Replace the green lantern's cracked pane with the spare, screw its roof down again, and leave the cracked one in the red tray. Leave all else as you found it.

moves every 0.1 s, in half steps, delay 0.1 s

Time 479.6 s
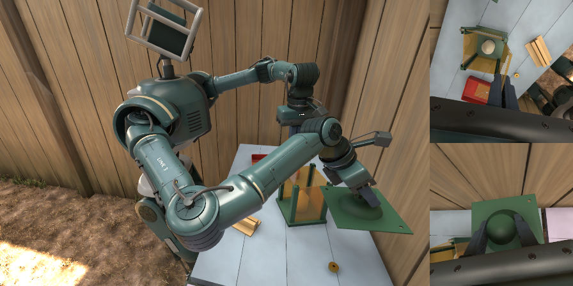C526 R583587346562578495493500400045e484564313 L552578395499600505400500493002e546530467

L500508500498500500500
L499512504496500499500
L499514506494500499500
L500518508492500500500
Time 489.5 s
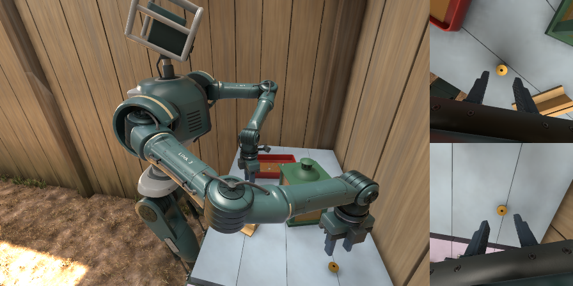C526 R571633342500600501598500520044e498568325 L523637426500600500521500402043e552556490

R500510498
hold
R500500500
R500502500 L500502500
R500520500 L500520500
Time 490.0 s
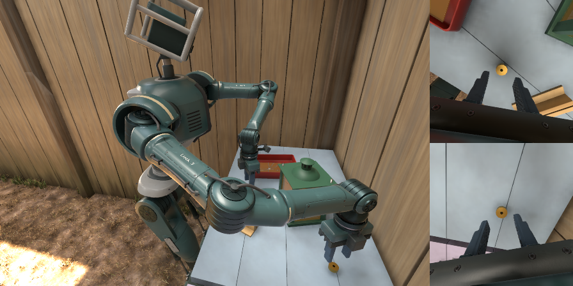C526 R571637342500600500598500521044e498570326 L523637426500600500521500402043e552556490

R500538500 L500538500
R500546500 L500544500
R502542500 L500542498
R500538500 L498538500
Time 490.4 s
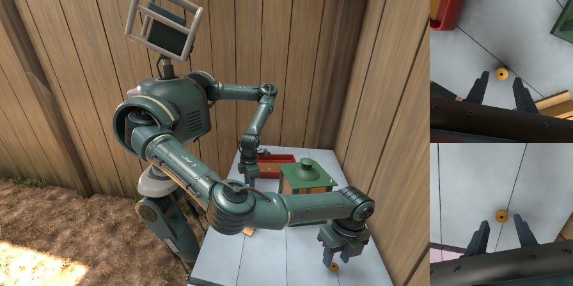C526 R571644342500600500598500521044e499573327 L523644426500600500521500402043e551560489

R500532500 L500532500
R500518502 L500518500
R500506500
hold
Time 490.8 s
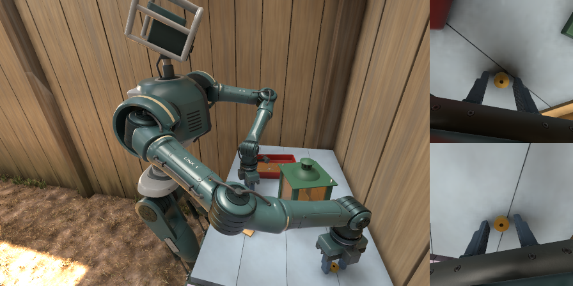C526 R572650342500600500598500521044e499576330 L522650426500600500521500402043e551565488

R500500500500500500460 L500500500500500500460
R500500500500500500460 L502500500500500500460
R500500500500500500460 L502500500500500500462
R500500500500500500467
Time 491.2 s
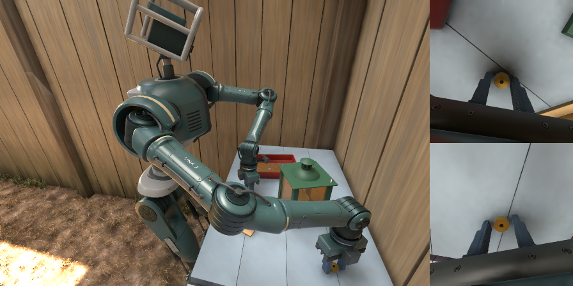C526 R572650342500600500598500521033e499576330 L522650426500600500521500402029e551565488

hold
hold
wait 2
R500472502 L500470500500498500500
R501442506 L503436497500494500500
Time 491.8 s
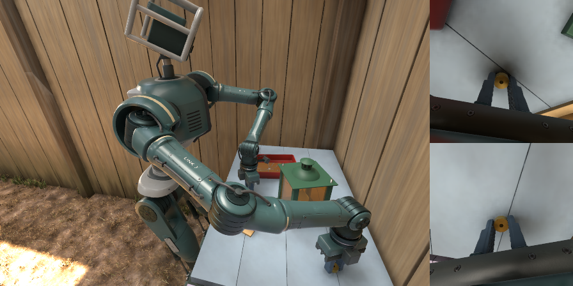C526 R572650342500600500598500521023e499576330 L523650426500600500521500402023e551565488

R507420519 L513412493500480500500e506448509
R510412535 L524402488500464500500e505444511
R513408548 L533396484500454500500e504442509
R516412558 L539396481500448500500
